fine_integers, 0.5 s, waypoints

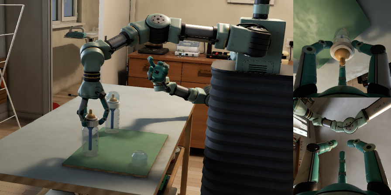R 448 80 305, 1 84 54, -35 -50 79, 30, tips 0 -23 146, 20 11 146, -20 12 146. L 595 452 137, 0 0 -100, 27 96 0, 54, tips 0 35 146, 28 -18 145, -31 -17 146. Camera 116 1749 565, 20 -95 -23, -97 -22 5
44815,7987,30460,-2308,13580,24615,2978,0,-2289,14609,1962,1147,14628,-1983,1177,14646,59524,45158,13677,4272,31110,26,5372,0,3507,14555,2840,-1843,14544,-3132,-1703,14558

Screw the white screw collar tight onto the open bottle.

44859,8042,30423,-2307,13583,24617,2987,0,-2211,14615,1950,1151,14622,-2037,1177,14645,59555,45227,14090,4260,31143,35,6887,0,4491,14582,3845,-2321,14595,-3935,-2199,14589
